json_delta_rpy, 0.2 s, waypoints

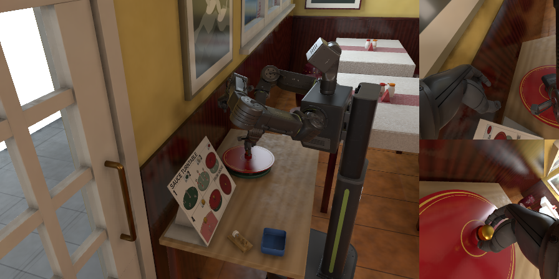R 409 8 92, 0 0 -100, 56 -83 0, 37, tips 13 14 105, 20 64 105, 5 64 105, -7 33 50, -18 33 45. L 468 131 360, 0 -1 -100, -87 50 0, 24, tips 13 -14 104, 13 -65 105, 5 -36 63, -8 -34 55, -17 -33 50. Base. Camera -182 1426 994, 44 -76 -47, -87 -49 -3

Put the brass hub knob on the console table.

{"right": {"position": {"x": -0.1, "y": -0.1, "z": -0.1}, "grip": 0.49, "thumb": {"thumb_x": 0.3, "thumb_y": -1.6, "thumb_z": 0.0}, "index": {"index_x": 0.0, "index_y": 1.5, "index_z": -0.1}, "middle": {"middle_x": 1.0, "middle_y": 1.0, "middle_z": 0.0}, "ring": {"ring_x": -1.0, "ring_y": 1.0, "ring_z": 3.3}, "little": {"little_x": 0.0, "little_y": 1.0, "little_z": 3.0}}, "left": {"position": {"x": -0.2, "y": -0.3, "z": 0.1}, "rotation": {"roll": 0.1, "pitch": 0.0, "yaw": 0.0}, "thumb": {"thumb_x": 0.1, "thumb_y": 0.1, "thumb_z": 0.0}, "index": {"index_x": 0.0, "index_y": -0.1, "index_z": 0.0}, "middle": {"middle_x": 0.0, "middle_y": -0.1, "middle_z": 0.6}, "ring": {"ring_x": -0.1, "ring_y": 0.1, "ring_z": 0.5}, "little": {"little_x": 0.4, "little_y": 0.0, "little_z": 0.0}}, "base": {"forward": 0.1, "left": -0.1, "turn_left": 0.0}}
